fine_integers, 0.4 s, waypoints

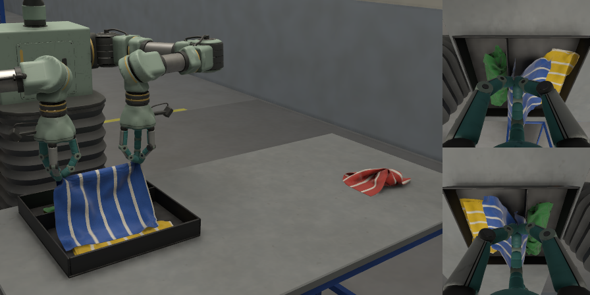R 459 -109 158, 0 1 -100, -86 51 0, 2, tips 0 -5 146, 6 7 146, -10 6 143. L 458 103 156, -1 0 -100, 87 50 -1, 0, tips 0 4 146, 6 -8 146, -7 -1 141. Base. Camera 1595 -492 655, -75 57 -34, 59 80 4
45889,-10938,15780,-15584,27210,46,170,0,-510,14604,648,723,14596,-995,622,14263,45800,10328,15648,-15715,-27140,42,0,0,417,14580,611,-831,14592,-747,-106,14124,0,0,0

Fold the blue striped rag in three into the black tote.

44614,-10994,14977,-15608,27220,61,2254,0,1965,12877,-2209,-1333,11977,1169,-682,12574,44622,10359,14955,-15718,-27128,58,2354,0,-1960,12877,-2246,1266,12067,1230,720,12613,-4,17,0
